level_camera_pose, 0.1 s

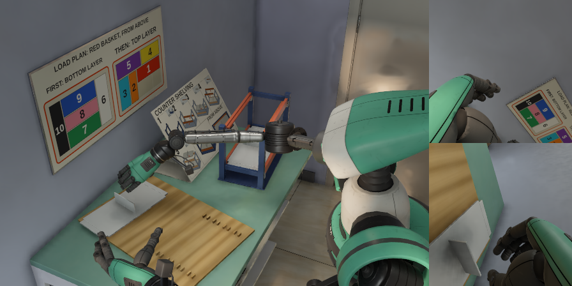R -289 970 1267, -56 75 34, -52 0 -85, 22, tips 15 29 124, 21 66 125, 4 65 125, -12 66 121, -28 68 109. L -186 695 735, -7 -5 100, 100 -6 7, 96, tips 15 12 123, 21 -106 124, 4 -106 125, -13 -107 122, -28 -104 102. Base. Camera 1886, -1 54 84, 100 2 0
R428743567444575534448500415022t500500500i500500500m500500500r500500500l500500500 L454674434493495600600494507096t500500500i500500500m500500500r500500500l500500500 B500500500

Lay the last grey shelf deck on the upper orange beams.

R425748566443574535449500414022
